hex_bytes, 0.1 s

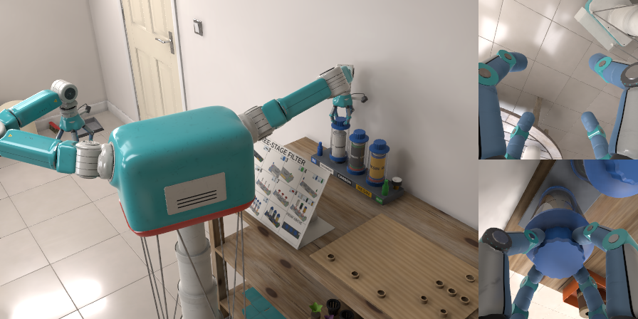R 384 1025 1982, 0 100 1, -90 0 -43, 41, tips 0 -26 122, 27 0 122, 0 29 122, -28 0 122. L -626 913 1649, 0 100 0, 96 0 29, 80, tips 0 46 123, 47 0 123, 0 -47 123, -46 0 123. Base. Camera 1259, -2 52 86, 100 5 0

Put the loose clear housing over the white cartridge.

7F37FE80D800800800C968008008008008008008008008008008008008008008008008008005E3800800800800800800800800800800800800800800800
